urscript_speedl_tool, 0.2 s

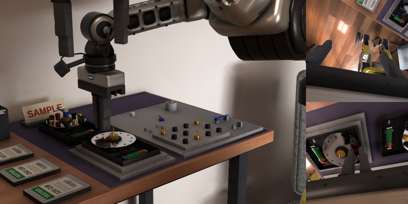R -112 356 1037, 1 100 0, -65 0 76, 11. L -85 124 733, 0 100 0, 57 0 82, 110. Base. Camera 1266, 0 28 96, 100 1 0

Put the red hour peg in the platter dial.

speedl(in_tool([0.002, -0.001, 0.004, 0.00, 0.00, 0.00]), a=5) # right
rq_move(236) # right
speedl(in_tool([0.000, 0.000, 0.000, 0.00, 0.00, 0.00]), a=5) # left
rq_move(0) # left
set_base([0.000, 0.000, 0.00])
